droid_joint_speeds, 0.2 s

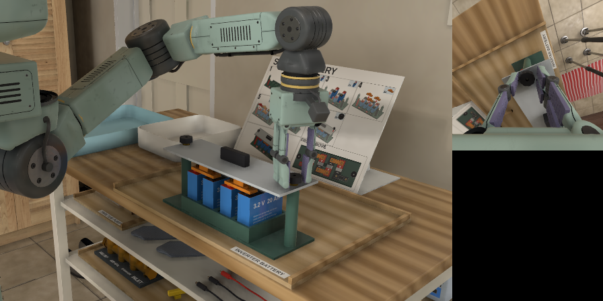R joints -18 114 76 102 64 98 26, 584 -285 155, 0 0 -100, -91 42 0, 34. Torso joints 604. Base. Camera -85 -820 471, 65 69 -31, 73 -68 2

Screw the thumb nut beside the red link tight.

[-0.01, 0.00, 0.01, 0.00, 0.00, -0.01, -2.08, 0.72, 0.003, 0.000, 0.000, 0.00]
